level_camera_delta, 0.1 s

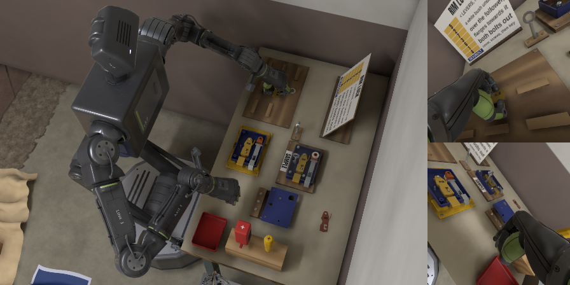R -74 1664 683, -1 100 0, 100 1 8, 0, tips 21 44 80, 18 47 124, 6 44 74, -10 40 66, -22 39 60. L 114 1748 1127, 2 100 1, -99 2 15, 10, tips 17 -28 108, 18 -63 109, 6 -43 74, -10 -40 66, -21 -39 60. Base. Camera 1755, -6 88 47, 100 7 0

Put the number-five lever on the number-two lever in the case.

R500500500t500500500i500501501m500500500r500500500l500500500 L501501500500500500501t500501497i500501497m500500499r500500499l500500499 B500500500
